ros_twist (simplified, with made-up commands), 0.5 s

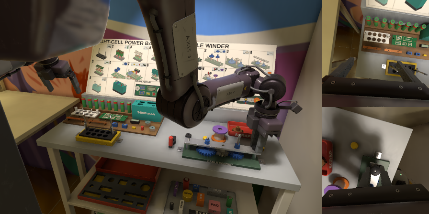R 343 -507 61, 0 0 -100, -96 -27 0, 22. L 409 217 184, 34 0 -94, 0 -100 0, 110. Base. Camera -238 -291 457, 89 16 -43, 19 -98 1

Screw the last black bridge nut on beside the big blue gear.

right_twist: {linear: {x: 0.000, y: 0.001, z: 0.000}, angular: {x: 0.00, y: 0.00, z: 0.00}}
right_gripper: {position: 0.036}
left_twist: {linear: {x: -0.001, y: 0.000, z: 0.000}, angular: {x: 0.00, y: 0.00, z: 0.00}}
left_gripper: {position: 0.110}
cmd_vel: {linear: {x: 0.000, y: 0.000}, angular: {z: 0.000}}
